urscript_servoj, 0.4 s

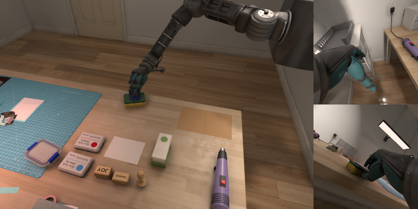R joints 75 122 -126 87 -123 -56 -150, 262 -732 27, 77 -7 -64, 63 -6 77, 26, tips 15 37 124, 21 79 125, 4 77 123, -10 40 66. L joints 91 22 -82 120 57 -96 115, 446 -49 176, 5 -28 -96, -96 -26 3, 96, tips 15 12 123, 21 -106 124, 4 -106 125, -13 -107 122. Torso joints 262. Camera 969 -446 622, -72 -19 -67, -26 97 0
servoj([1.3144, 2.1237, -2.2067, 1.5211, -2.1534, -0.9754, -2.6150]) # right
rq_move(187) # right
set_thumb([0.015, 0.037, 0.124]) # right
set_index([0.021, 0.079, 0.125]) # right
set_middle([0.004, 0.077, 0.123]) # right
set_ring([-0.010, 0.040, 0.066]) # right
servoj([1.5960, 0.3861, -1.4322, 2.0919, 0.9908, -1.6802, 2.0010]) # left
rq_move(0) # left
set_thumb([0.015, 0.012, 0.123]) # left
set_index([0.021, -0.106, 0.124]) # left
set_middle([0.004, -0.106, 0.125]) # left
set_ring([-0.013, -0.107, 0.122]) # left
set_torso([0.262])

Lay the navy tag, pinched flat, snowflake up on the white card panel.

servoj([1.3039, 2.1265, -2.1856, 1.5284, -2.1546, -0.9628, -2.6089]) # right
rq_move(186) # right
set_middle([0.004, 0.078, 0.124]) # right
set_ring([-0.010, 0.040, 0.065]) # right
